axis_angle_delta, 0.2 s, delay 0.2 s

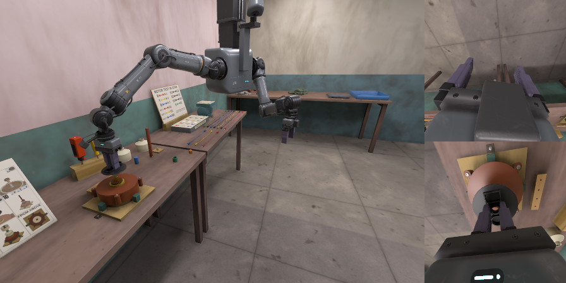R 68 -870 975, 0 1 -100, -90 -43 0, 22. L 461 -44 949, 0 0 -100, 7 -100 0, 94. Base. Camera 890 -1097 1374, -65 66 -38, 72 70 -3

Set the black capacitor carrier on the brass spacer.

right position: 0.0 0.0 -1.4; rotation: -0.89 0.36 0.27 0.1; gripper: 0.0
left position: 0.0 0.0 0.0
base: 0.0 0.0 0.0
